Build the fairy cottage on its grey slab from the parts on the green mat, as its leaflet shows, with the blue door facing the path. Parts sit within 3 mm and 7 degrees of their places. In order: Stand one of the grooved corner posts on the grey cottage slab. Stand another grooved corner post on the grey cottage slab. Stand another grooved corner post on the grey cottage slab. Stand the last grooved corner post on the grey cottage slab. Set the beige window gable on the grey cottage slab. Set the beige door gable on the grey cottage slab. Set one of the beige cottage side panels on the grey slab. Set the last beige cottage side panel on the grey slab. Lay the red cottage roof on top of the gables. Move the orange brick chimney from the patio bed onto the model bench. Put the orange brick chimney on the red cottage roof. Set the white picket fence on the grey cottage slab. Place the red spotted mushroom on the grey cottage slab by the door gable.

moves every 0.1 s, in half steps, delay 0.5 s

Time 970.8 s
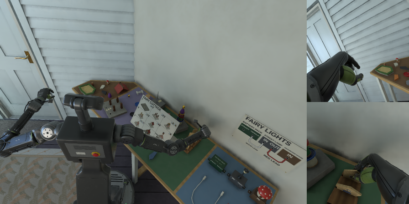C545 R614797473477594525571499570002t515538625i524554626m506555626r490540566l478539560e543757406 L316744505513574566527561426007t515469624i515437626m506457574r490460566l478461559e291746387

hold
R498492500m498490495r500501497l500501498
R498488500
R500478500
R500470500r500501499l500501498
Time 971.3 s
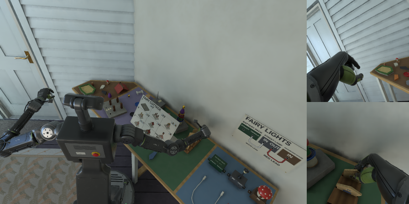C545 R614797473477594525571499570000t515540625i524554626m507555625r490540561l479540555e543757406 L316744505513574566527561426007t515469624i515437626m506457574r490460566l478461559e291746387

R500456502
R503444507
R508426511r499501499
R512410516500502500500
R514394518e527432512
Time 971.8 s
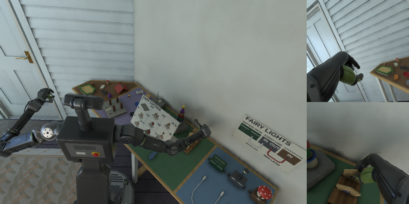C545 R614794473477594525572499570000t515540625i524554626m506555625r490541558l479541552e544756406 L316744506513574566527561426007t515469624i515437626m506457574r490460566l478461559e291746387

R516386518500504500500
R514390514
R510398512500502500500
R505418507500502500500
R503436505
